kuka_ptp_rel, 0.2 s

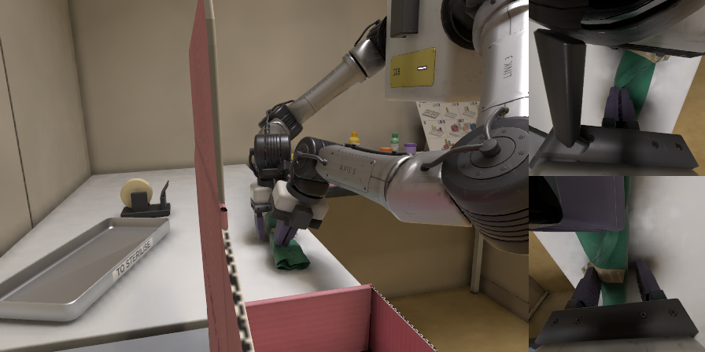R joints 53 12 -87 97 54 -89 -12, 393 42 22, 0 0 -100, 99 12 0, 56. L joints 35 47 -73 125 30 -67 -10, 388 133 44, 36 -30 -88, -93 -12 -34, 2. Torso joints 383. Base. Camera 464 819 313, -7 -97 -21, -100 7 -3

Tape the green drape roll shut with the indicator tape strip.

R: PTP_REL {A1 -0.09, A2 -0.04, A3 -0.06, A4 0.18, A5 -0.09, A6 -0.07, A7 0.21}
R: GRIP(43.5)
L: GRIP(0.0)
